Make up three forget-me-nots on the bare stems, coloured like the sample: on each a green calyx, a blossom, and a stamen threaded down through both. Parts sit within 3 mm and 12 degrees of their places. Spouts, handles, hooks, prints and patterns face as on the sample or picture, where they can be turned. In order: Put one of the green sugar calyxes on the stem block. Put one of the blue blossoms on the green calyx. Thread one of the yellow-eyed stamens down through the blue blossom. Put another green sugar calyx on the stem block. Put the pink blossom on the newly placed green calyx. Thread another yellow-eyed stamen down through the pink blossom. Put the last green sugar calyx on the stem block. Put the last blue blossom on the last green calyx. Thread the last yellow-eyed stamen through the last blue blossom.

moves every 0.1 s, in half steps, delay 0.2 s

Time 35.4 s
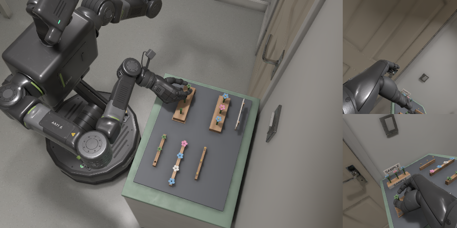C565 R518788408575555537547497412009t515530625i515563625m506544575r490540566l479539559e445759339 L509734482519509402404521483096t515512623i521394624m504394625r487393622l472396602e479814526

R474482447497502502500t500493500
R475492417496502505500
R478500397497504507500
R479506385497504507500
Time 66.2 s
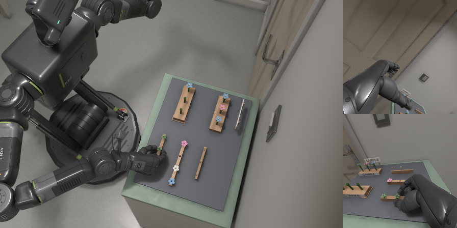C565 R492797352538570561587496450008t515530624i515564625m506543574r490541566l479539559e380759301 L508734481519509402404521483096t515512623i521394624m504394625r487393622l472396602e479815525

hold
Rt499505500i500496500
Rt499504500i500496500
Rt500504500i501496500
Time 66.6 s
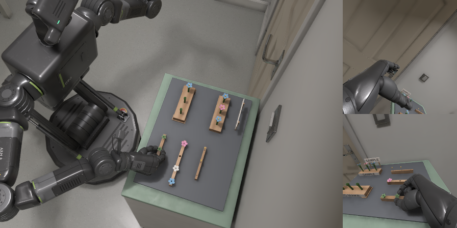C565 R492797352538570561587496450002t515535624i515561625m506543574r490541566l478539560e380759301 L508734481519509402404521483096t515512623i521394624m504394625r487393622l472396602e479815525

Rt500501499i500499499m500500499r500500499
Rl501500499
Rr500500498
Rm500500499
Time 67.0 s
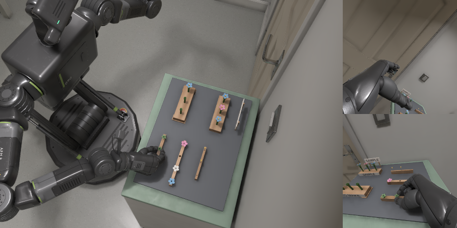C565 R492797352538570561587496450000t515536625i516559625m506544574r490541566l478539560e380759301 L508734481519509402404521483096t515512623i521394624m504394625r487393622l472396602e479815525

Rl500500499
Rm500500499
Rt501501500
hold
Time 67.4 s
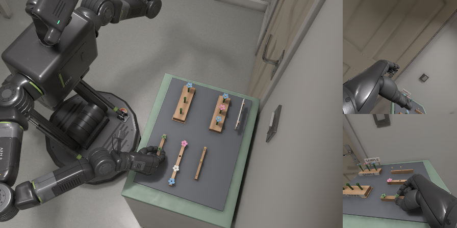C565 R492797352538570561587496450001t515536624i516560625m506544573r490540565l479539558e380759301 L508734481519509402404521483096t515512623i521394624m504394625r487393622l472396602e479815525

hold
R499500498
hold
R497500500t500501500
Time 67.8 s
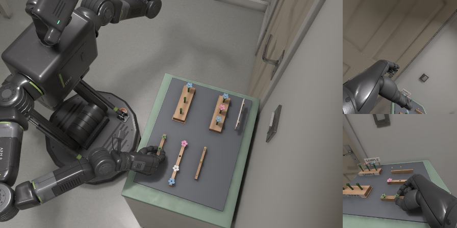C565 R492797352538570561587496450001t515536624i516560625m506544573r490540564l479539558e380759301 L508734481519509402404521483096t515512623i521394624m504394625r487393622l472396602e479815525

hold
R497498500
R499494498
R500486500
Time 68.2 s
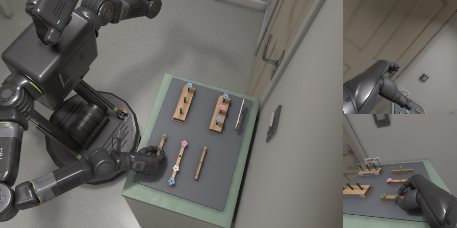C565 R491797352538569561587496450001t515536624i516560625m506544573r490540564l479539558e380759301 L508734481519509402404521483096t515512623i521394624m504394625r487393622l472396602e479815525

R500478503
R503466510
R506458523500504500500
R516460550500516500500
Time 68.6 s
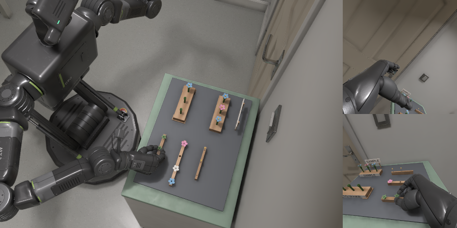C565 R492794352538570561587496450001t515536624i516560625m506544573r490540564l479539558e380758301 L508734481519509402404521483096t515512623i521394624m504394625r487393622l472396602e479815525

R525468576500528500500e577486511
R534476599502536499500e611486521
R538476608500538497500e638486539
R537480611502540496500t499502499e651482557
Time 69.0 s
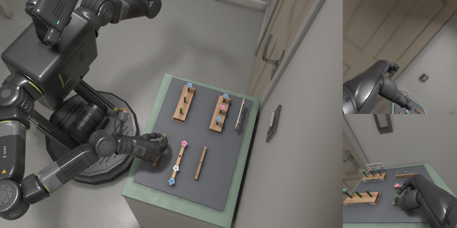C565 R495788362545570556580496440001t515536624i516560625m506544573r490540564l479539558e388756302 L508734481520509402404521483096t515512623i521394624m504394625r487393622l472396602e479815525

R534486606503540498500
R531488598502540499500
R528492588502536499500t500501500
R523492567499528498500
